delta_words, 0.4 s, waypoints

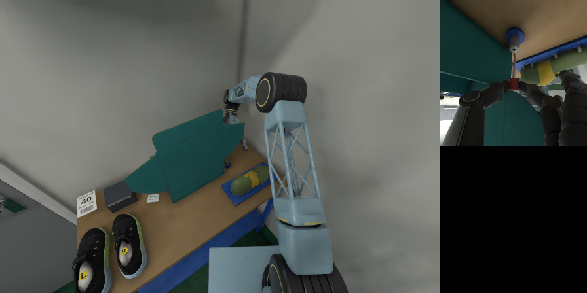R 43 657 658, -9 70 -71, 99 1 -12, 11, tips 0 -18 175, 30 98 175, 0 15 177, -30 100 174. Base. Camera 811, 0 71 71, 100 0 0

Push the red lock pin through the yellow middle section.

R right 32 up 89 away 41 tipaway 15 ccw 19 close 11t500517492i500496501m500472486r500497501 B500500500
